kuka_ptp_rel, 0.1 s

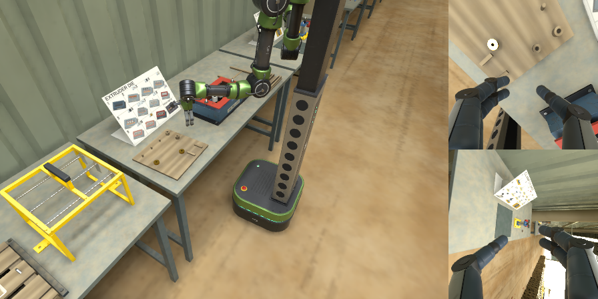R joints 68 -5 135 0 -100 0, 262 -664 1246, 35 -87 -34, 13 -32 94, 50, tips 0 -34 145, 12 33 147, -12 33 146. L joints 45 -4 104 42 -97 97, 389 420 1002, 2 -1 -100, 72 -70 2, 43, tips 0 30 145, 12 -30 147, -12 -30 147. Torso joints 833. Base. Camera -313 1323 1846, 34 -64 -68, -88 -48 1

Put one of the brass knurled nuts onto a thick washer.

R: GRIP(50.7)
L: PTP_REL {A1 2.28, A2 2.13, A3 -4.20, A4 -0.46, A5 0.57, A6 -2.15}
L: GRIP(38.7)
